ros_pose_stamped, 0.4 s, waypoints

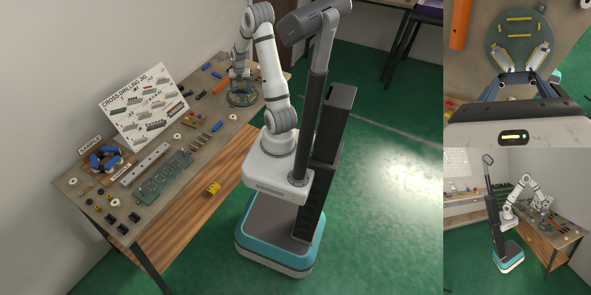R 390 -326 99, 1 0 -100, -93 -36 -1, 77. Base. Camera -179 896 1136, 34 -57 -75, -90 -43 -8
pose: {position: {x: 0.3904, y: -0.3260, z: 0.0992}, orientation: {x: -0.825, y: 0.565, z: -0.004, w: 0.004}}
gripper: {position: 0.0768}
base: {forward: 0.0000, left: 0.0000, turn_left: 0.000}

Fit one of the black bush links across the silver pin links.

pose: {position: {x: 0.3820, y: -0.3299, z: 0.0952}, orientation: {x: -0.812, y: 0.583, z: -0.004, w: 0.004}}
gripper: {position: 0.0674}
